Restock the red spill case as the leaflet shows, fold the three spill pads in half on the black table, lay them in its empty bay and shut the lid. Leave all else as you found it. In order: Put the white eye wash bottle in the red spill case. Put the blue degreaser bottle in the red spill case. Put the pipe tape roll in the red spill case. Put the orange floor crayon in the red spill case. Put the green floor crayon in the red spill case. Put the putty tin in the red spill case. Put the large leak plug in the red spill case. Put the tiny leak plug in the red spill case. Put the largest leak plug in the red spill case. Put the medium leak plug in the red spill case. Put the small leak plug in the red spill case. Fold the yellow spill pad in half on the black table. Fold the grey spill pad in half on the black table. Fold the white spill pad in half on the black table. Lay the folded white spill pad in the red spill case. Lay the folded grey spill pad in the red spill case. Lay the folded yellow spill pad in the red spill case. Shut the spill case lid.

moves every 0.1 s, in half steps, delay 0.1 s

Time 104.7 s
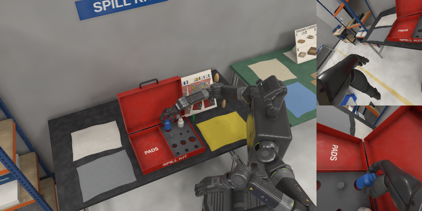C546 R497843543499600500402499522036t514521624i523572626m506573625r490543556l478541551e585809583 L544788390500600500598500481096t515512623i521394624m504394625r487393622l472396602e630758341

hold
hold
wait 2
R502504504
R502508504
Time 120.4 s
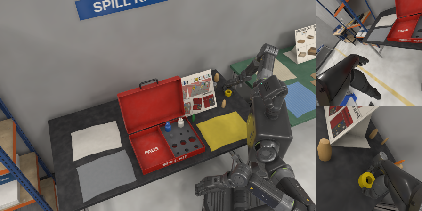C546 R622865638500600500410500543045t515517624i524576625m507576625r490540559l479540554e663748602 L544788390500600500598500481096t515512623i521394624m504394625r487393622l472396602e630758341

R496448498t501523495i499491499l500501498
R498432498m500487497
R496418496t501521496i499492499r500501499l500501499
R492412488502498500500t501520496m500488497l500501499
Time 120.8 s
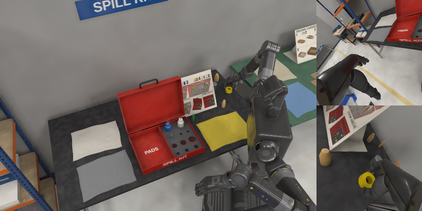C546 R622854638500600500410500543045t515517624i524577625m506577626r490541557l479541552e661737598 L544788390500600500598500481096t515512623i521394624m504394625r487393622l472396602e630758341

R485418477500496500500t501519497i499492499r499501499
R477432459500492500500t500518497r499501499
R470446443500490500500i500493499m500488497
R461458429500488500500m500489497r500501499
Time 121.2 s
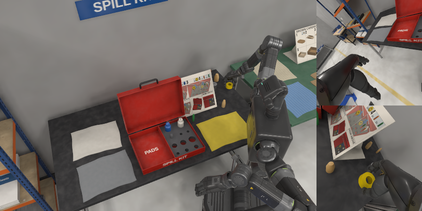C546 R618839629500600501408500539046t515516624i524577625m506577626r490542556l478542551e660725591 L544788390500600500598500481096t515512623i521394624m504394625r487393622l472396602e630758341

R457464421500486500500
R455466420498486500500i499493499m500488497
R453466420498486500500
R449470422498486500500
